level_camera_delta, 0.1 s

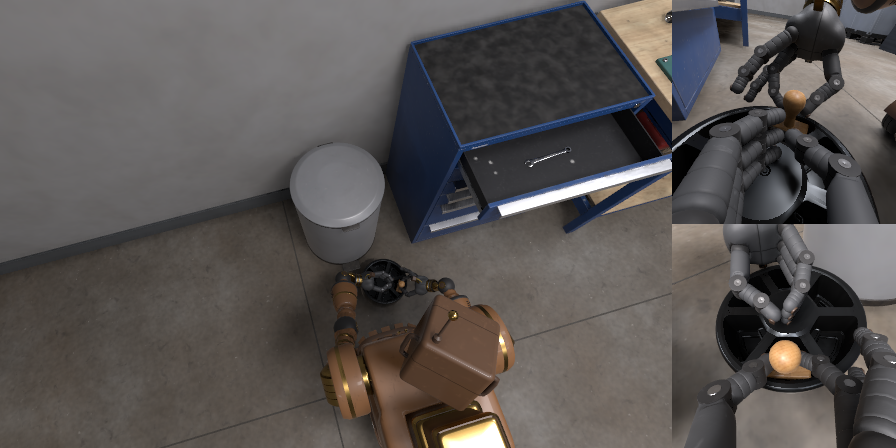R 269 1810 379, -72 67 16, 22 0 98, 18, tips 0 -17 144, 23 77 145, 0 19 147, -23 78 145. L 199 1811 393, 96 29 -1, 1 -6 -100, 0, tips 0 10 145, 23 -8 147, 0 -8 146, -23 -8 147. Camera 1975, -3 93 36, 100 3 0

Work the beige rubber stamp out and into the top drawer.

R502494500500499501485t500529484i500500500m500455471r500501500 L499510495499500502500t500500500i500500500m500500501r500484505
